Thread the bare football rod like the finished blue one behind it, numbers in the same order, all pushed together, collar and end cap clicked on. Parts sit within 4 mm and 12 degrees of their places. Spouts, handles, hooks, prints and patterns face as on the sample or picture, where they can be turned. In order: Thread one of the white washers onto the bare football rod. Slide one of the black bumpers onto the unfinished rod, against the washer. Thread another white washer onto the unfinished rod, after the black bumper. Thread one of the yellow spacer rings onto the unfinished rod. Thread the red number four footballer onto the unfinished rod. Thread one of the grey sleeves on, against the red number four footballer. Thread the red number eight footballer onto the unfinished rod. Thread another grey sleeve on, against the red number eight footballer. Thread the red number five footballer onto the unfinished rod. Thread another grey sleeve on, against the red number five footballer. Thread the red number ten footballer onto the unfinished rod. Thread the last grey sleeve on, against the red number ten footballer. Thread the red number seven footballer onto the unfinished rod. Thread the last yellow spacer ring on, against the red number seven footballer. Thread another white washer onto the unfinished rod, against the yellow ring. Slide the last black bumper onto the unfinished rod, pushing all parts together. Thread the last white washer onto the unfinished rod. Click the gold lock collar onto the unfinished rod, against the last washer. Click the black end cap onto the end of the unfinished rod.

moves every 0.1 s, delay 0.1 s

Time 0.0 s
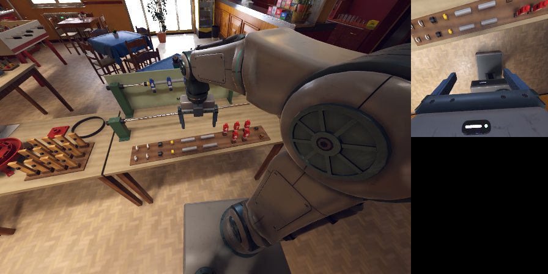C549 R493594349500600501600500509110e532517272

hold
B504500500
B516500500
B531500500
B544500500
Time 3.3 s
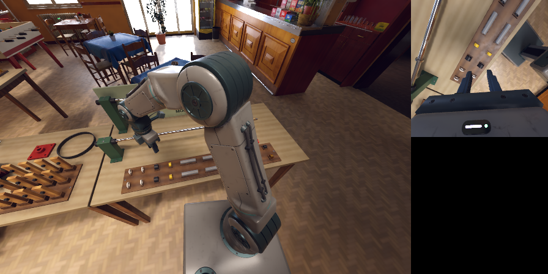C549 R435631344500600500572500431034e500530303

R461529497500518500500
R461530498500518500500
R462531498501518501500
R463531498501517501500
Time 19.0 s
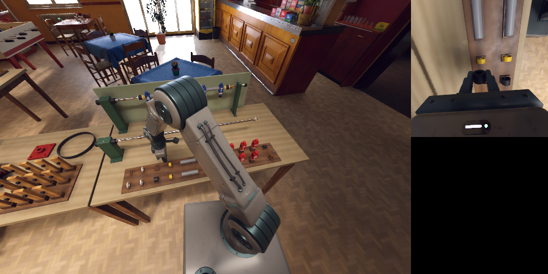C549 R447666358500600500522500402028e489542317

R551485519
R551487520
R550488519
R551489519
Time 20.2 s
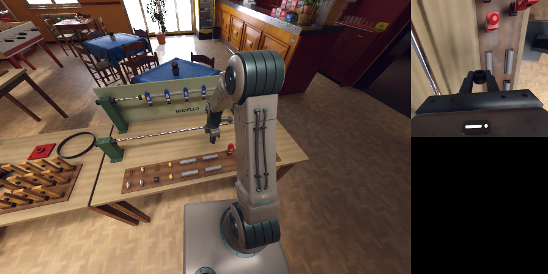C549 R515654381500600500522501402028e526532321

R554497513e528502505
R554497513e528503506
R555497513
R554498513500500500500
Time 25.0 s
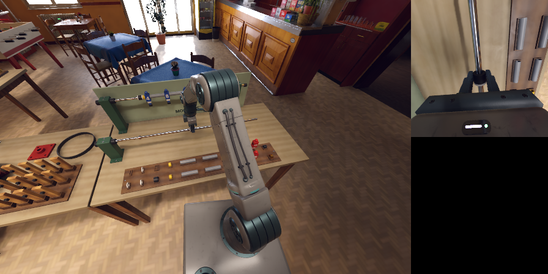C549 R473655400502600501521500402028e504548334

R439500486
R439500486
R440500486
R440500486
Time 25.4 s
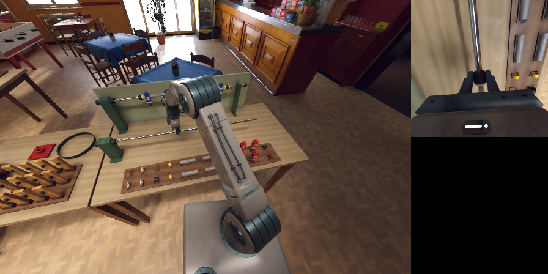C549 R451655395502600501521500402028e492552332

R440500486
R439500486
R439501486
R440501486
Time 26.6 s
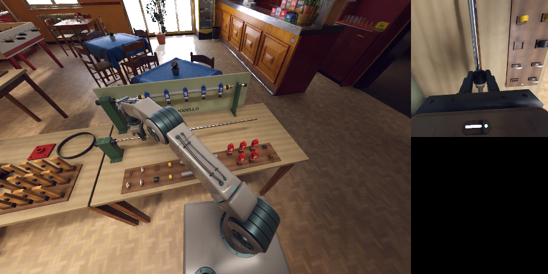C549 R407655385501600500521500402028e469573328

R495500498500500502510
R498500500500500502506
R503500502
R504498502
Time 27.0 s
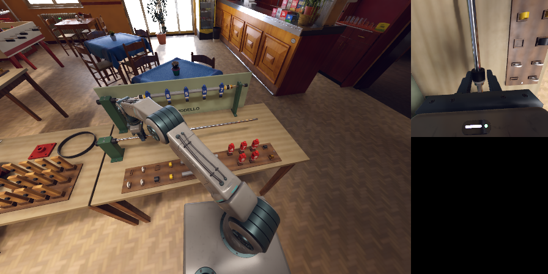C549 R407654385500600501521501402034e470572328

R503488501
R502478498
R500470484e507478491
R496471467
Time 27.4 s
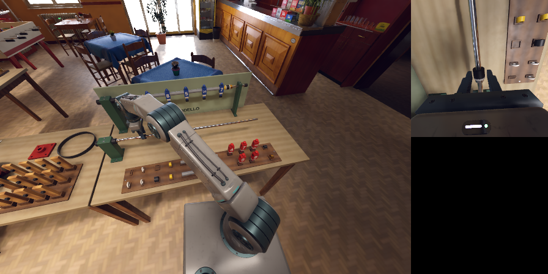C549 R407646382499600500521501402034e472566326

R492485454
R490504449
R489519450
R489526452
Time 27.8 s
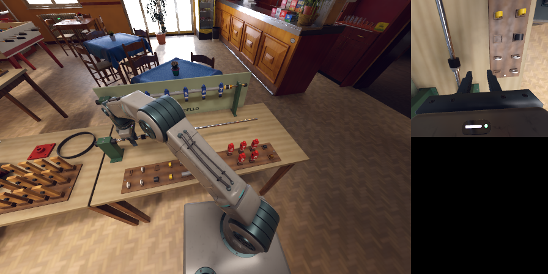C549 R403646362499600501521501402034e471556315

R489530454
R490532456
R490533458
R490533458
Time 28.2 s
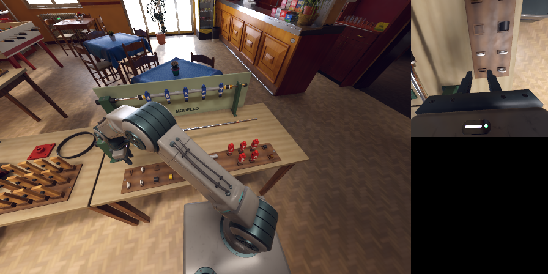C549 R399660342500600500521501402034e466557307

R490533459
R491531461
R493524470
R496516480
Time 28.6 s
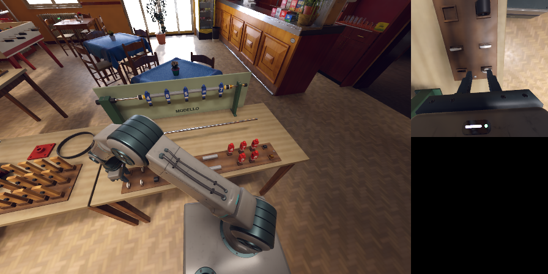C549 R395673326500600500521500402034e460561300

R498508491
hold
hold
hold
hold
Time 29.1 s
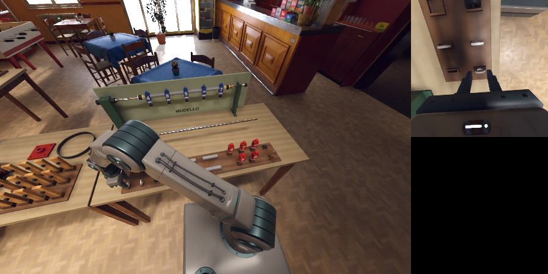C549 R394675323499600500521500402034e459562299

R500510499
R500520499
R500521500
R500514500e496509505
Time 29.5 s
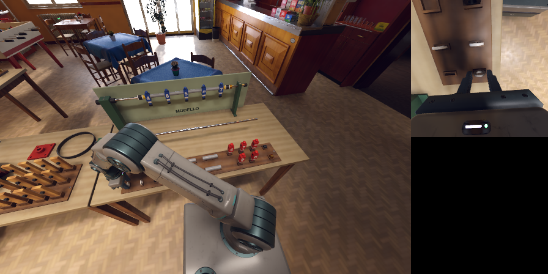C549 R394682323500600500521500402034e457565300

R501507500
hold
R500500500
hold
R500500500500500500466
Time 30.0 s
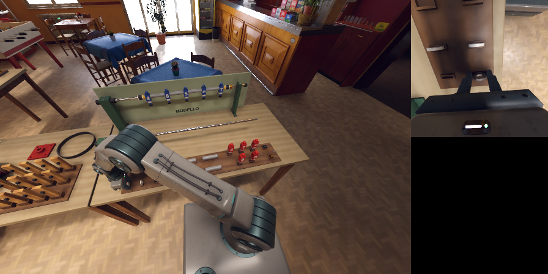C549 R394684323499600500521500402034e456567301

hold
hold
hold
R501498500
R501488500
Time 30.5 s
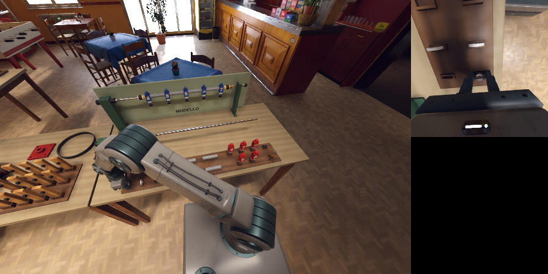C549 R394684323500600500521500402028e456566301

R504477502
R517469507
R533467512
R544471517
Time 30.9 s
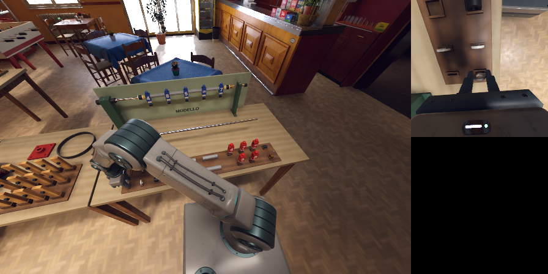C549 R399673325499600500521501402028e464556301

R549478519
R550484521
R550486521
R551488521
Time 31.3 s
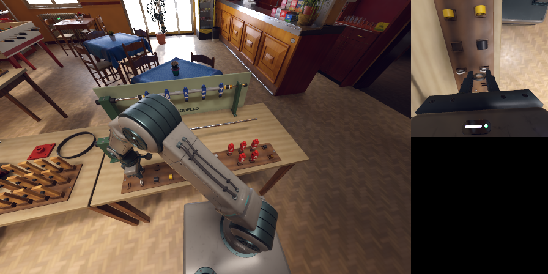C549 R420664334499600500521501402028e478543304

R551489521e532481510
R552490521
R552491521
R551492520
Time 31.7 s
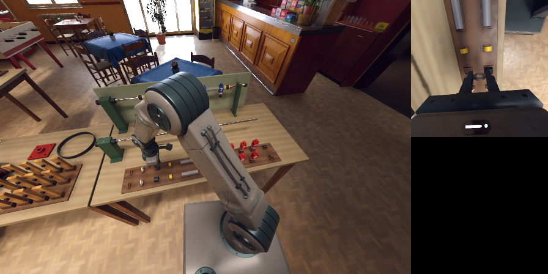C549 R443660343499600501521501402028e492535307

R551493521
R552493521
R553493520
R553494520
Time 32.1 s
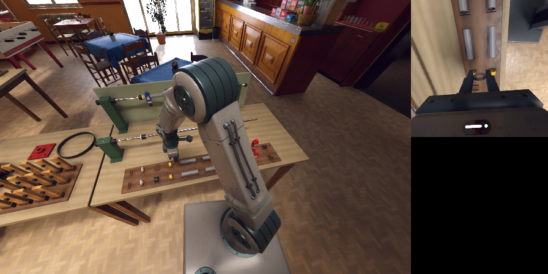C549 R465657352499600501521501402028e504530309

R552495520
R552495520
R552495519
R552495519
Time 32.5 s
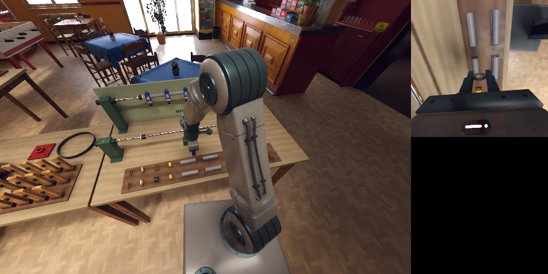C549 R488654361500600501521501402028e515528311

R553496519499500500500
R553496519
R553496520
R552496520e524502508
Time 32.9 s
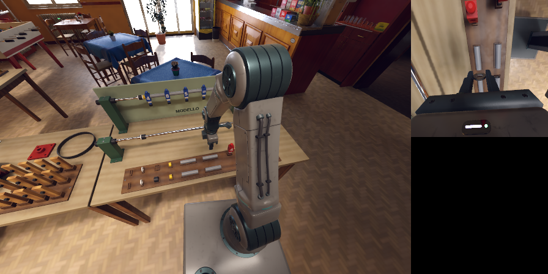C549 R512652370499600500521500402028e525528314

R552497519
R553497519
R552497520
R552497521
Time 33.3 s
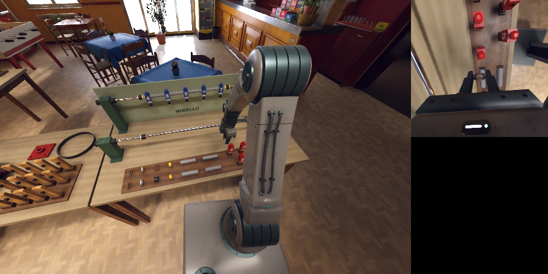C549 R535651378499600500521500402028e535530318

R552498521
R552498521
R552499522
R551499523
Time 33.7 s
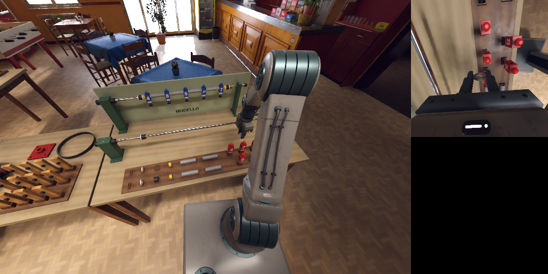C549 R558650388500600500521500402028e544534324

R551500524
R550501526
R548502529
R543504534
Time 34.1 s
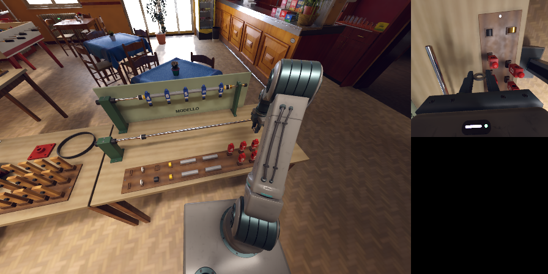C549 R580650399500600500521500402028e555543333

R537506539
R523508545e519539527
R509509547e512541527
R498507539e502533523
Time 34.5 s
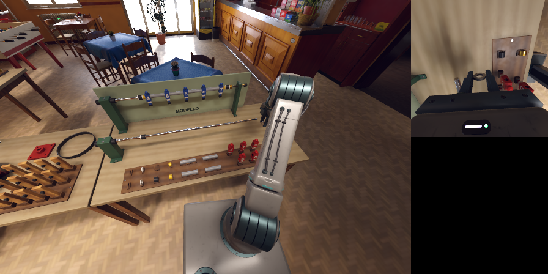C549 R593652417500600499521500402028e562560345

R493504526
R494501513
hold
hold
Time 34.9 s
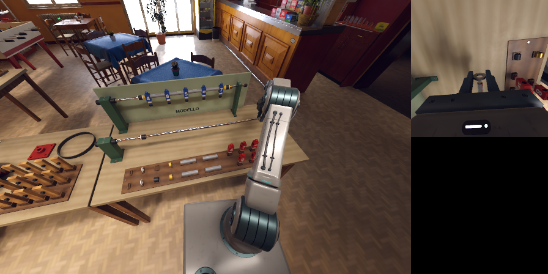C549 R591654426500600500521500402028e562566349

hold
hold
R495500499
R490500497
R488499497
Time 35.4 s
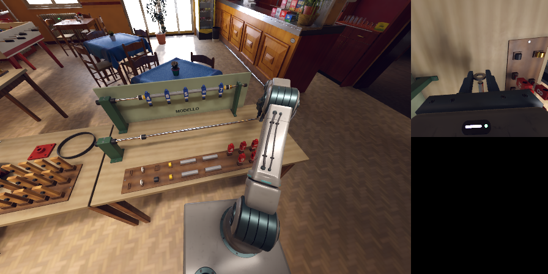C549 R590654426500600500521500402028e560565348

R489500497
R489500497
R488500497
R492500498
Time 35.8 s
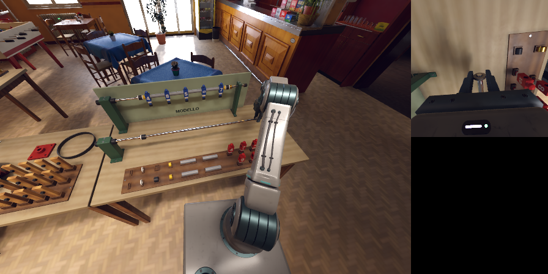C549 R585654425500600500521500402028e558562348

hold
R500500500
hold
R500500500500499500510
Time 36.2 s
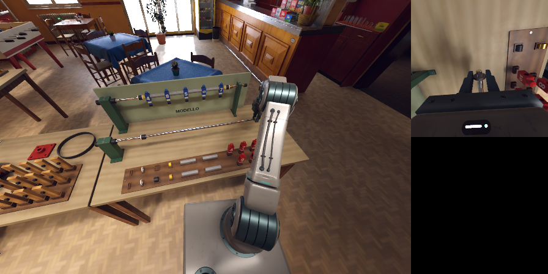C549 R583654424500600500521500402028e557562348

R500500500500499500509
hold
hold
hold
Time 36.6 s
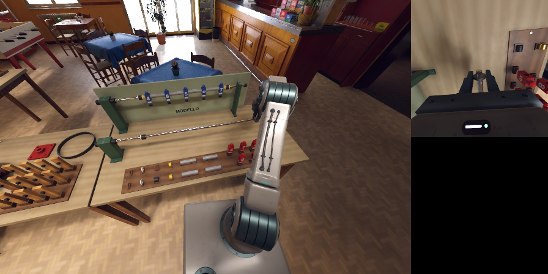C549 R583654424500600500522500402030e557562348

hold
R500498500
R499489500
R495479498
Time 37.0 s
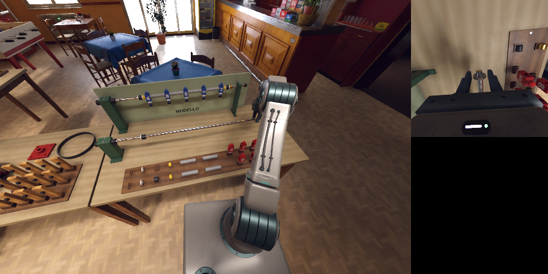C549 R583653424500600500522500402037e557561347

R481474492
R465475485
R456484479
R453495476
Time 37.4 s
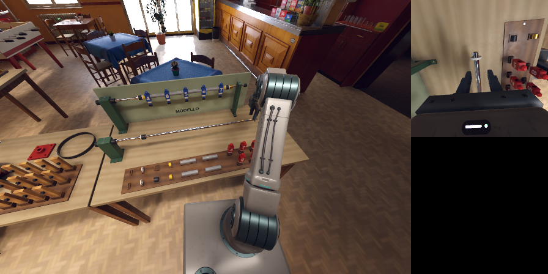C549 R570643419500600500522500402037e550550340

R453503475
R452507475
R452510475
R453511475
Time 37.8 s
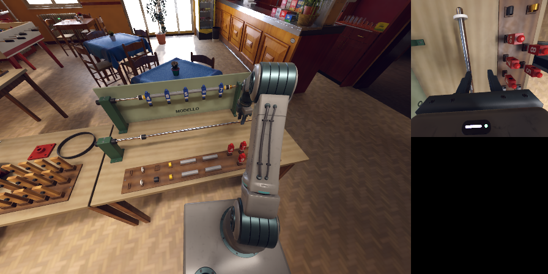C549 R549646408500600500522500402037e539541333

R454512475
R454512475
R453512475
R453513475
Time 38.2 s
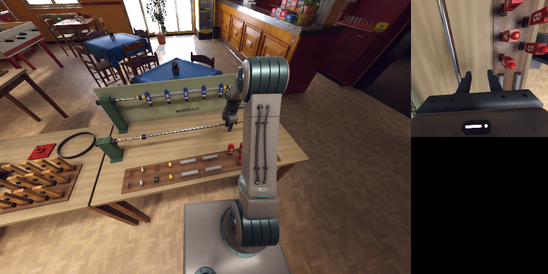C549 R529651397500600500522500402037e530537329

R454513476
R454513477e482498494
R453514476500501500500
R453514476
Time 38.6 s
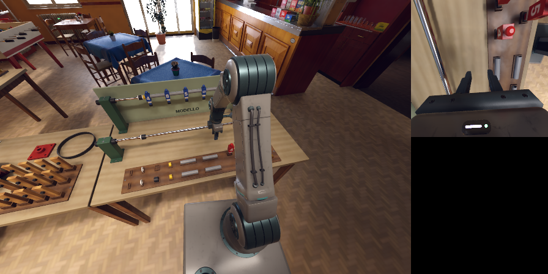C549 R508657386500600500521500402037e521536326

R453514477
R454514477
R454514477
R453513477
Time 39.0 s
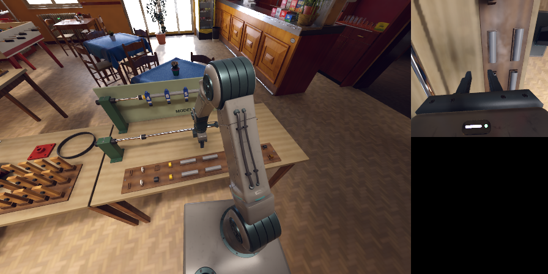C549 R488663376500600500521500402037e509537324

R453513477
R453514477
R453514477
R454514477
